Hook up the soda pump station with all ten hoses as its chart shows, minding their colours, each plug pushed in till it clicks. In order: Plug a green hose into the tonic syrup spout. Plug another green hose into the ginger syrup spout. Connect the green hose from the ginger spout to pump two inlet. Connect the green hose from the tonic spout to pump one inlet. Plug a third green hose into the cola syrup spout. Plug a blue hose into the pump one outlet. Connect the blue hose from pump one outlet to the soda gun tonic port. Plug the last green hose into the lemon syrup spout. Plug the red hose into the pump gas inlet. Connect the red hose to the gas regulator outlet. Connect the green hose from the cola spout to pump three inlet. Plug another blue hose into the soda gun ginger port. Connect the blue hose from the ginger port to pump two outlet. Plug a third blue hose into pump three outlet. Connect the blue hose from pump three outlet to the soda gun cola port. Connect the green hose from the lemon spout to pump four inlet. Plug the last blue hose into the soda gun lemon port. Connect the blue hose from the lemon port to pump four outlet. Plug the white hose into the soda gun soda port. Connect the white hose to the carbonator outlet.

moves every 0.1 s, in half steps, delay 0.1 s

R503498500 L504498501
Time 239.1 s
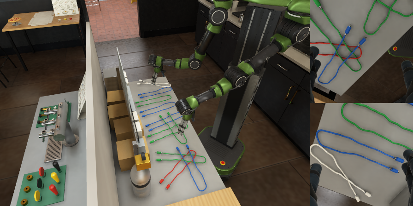C542 R506763625500600500433500426126t500425646i512574647m488574647e577700591 L550752470500600500567500574126t500575645i512426647m488426647e614665484

R502490481494488501500 L505500481501506508500
R498478453488470503500 L503504447503514522500
R500464424481450505500 L510508412503522535500
R504452402478438506500 L518506388501528544500
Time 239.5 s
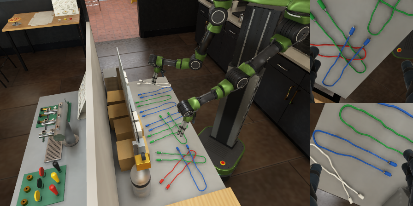C542 R505760618499600494446494416126t500425646i512574647m488574647e581701589 L549753463489599502572507570126t500575645i512426647m488426647e619669482

R514446397476430505500 L531502378499534547500
R520442399479426504500 L543496379496538548500
R526440407482424504500 L556490384491540544500
R532438413484424505500 L569486394488540541500
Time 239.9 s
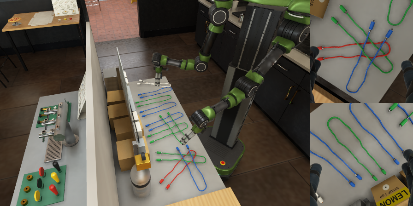C542 R508750600503598482488482402126t500425646i512574647m488574647e590702585 L556753441462592506580530552126t500575645i512426647m488426647e634680476

R538436418486424505500 L582482404484542538500
R543434425489424504500 L593478412482542534500
R549432429492424507500 L601476421481542528500
R553432437494424508500 L608474432479540524500
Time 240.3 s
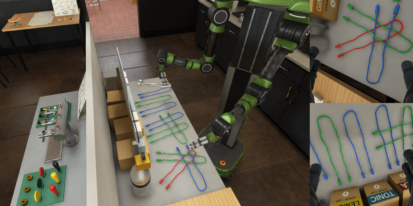C542 R515738586510597478534476409126t500425646i512574647m488574647e599703584 L571749424445583509582551526126t500575645i512426647m488426647e650689475

R556432444498424509500 L616474445478540519500
R555430451501424508500 L620474456476540515500
R552434459503428510500 L620474466475538509500
R546442470503438510500 L622476473475536506500
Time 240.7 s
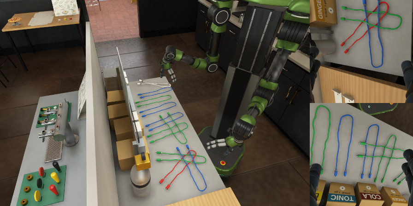C542 R524728577514598483569479431126t500425646i512574647m488574647e606703584 L589745416439579512579561501126t500575645i512426647m488426647e660694478

R533460483502458507500 L623476481478536503500
R518480493500478503500 L625476488477536500500
R507494498 L624474497478534496500
L624474502478532493500
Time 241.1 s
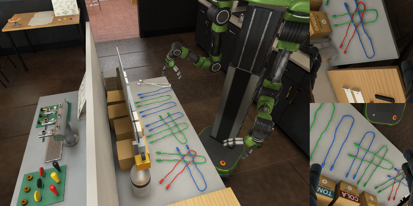C542 R529721574513598488585483450126t500425646i512574647m488574647e612703585 L614740413442580514575560472126t500575645i512426647m488426647e673699486

L624474510479532491500
L623474514480532490500
L622474518483530487500
L621472523482528484500
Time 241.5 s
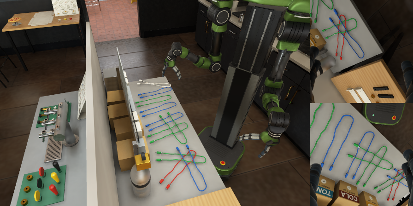C542 R529721574514598488585482450126t500425646i512574647m488574647e612703585 L637735415450585514571550451126t500575645i512426647m488426647e680702495

L621472530485526481500
L618470533486526479500
L618468537487526477500
L615466541488526476500
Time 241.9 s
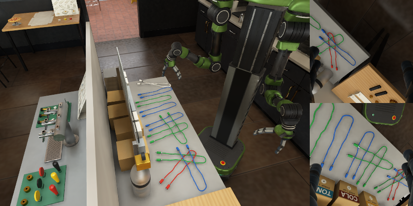C542 R529721574514598488585482450126t500425646i512574647m488574647e612703585 L658730421463592513567537435126t500575645i512426647m488426647e684703504

L611466545491524475500
L609464549492522474500
L599464548494520475500
L586466546494516478500
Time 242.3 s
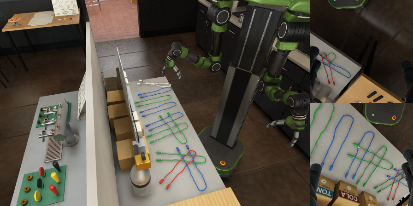C542 R529721574514598488585482450126t500425646i512574647m488574647e612703585 L678724429479597512561523424126t500575645i512426647m488426647e686703513

L560476534498512483500
hold
L511496506
hold
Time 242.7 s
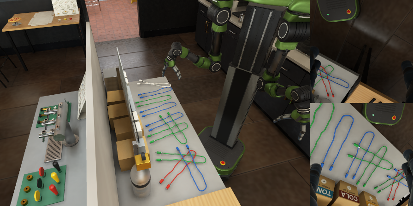C542 R529721574514598488585482450126t500425646i512574647m488574647e612703585 L686721434487598512559518421126t500575645i512426647m488426647e686703517

hold
hold
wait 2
R502498504 L503498502
hold
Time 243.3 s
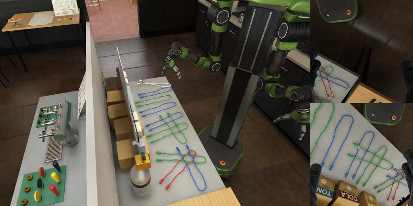C542 R529721574514598488585482450126t500425646i512574647m488574647e612703585 L686721434487598512559518421126t500575645i512426647m488426647e686703517

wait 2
B500500499
B502498492
B505496480
B508493466
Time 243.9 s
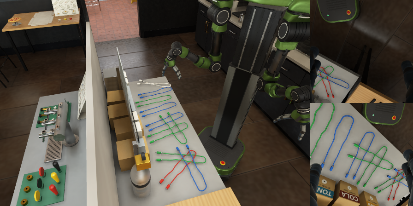C542 R529721576513598488584482449126t500425646i512574647m488574647e611703586 L684721433487598513557518420126t500575645i512426647m488426647e683703516

L496498502498500499500 B510491453
R496502502 B513488443
B515486435
B516485430
